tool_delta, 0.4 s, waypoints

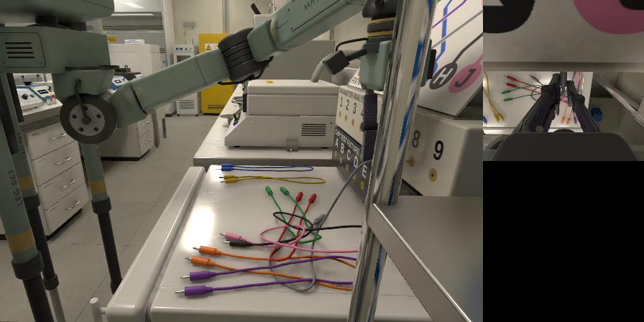R 199 127 396, 6 100 0, -4 0 -100, 10. Base. Camera 309, 0 33 94, 100 0 0

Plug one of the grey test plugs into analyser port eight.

R514500501500500500490
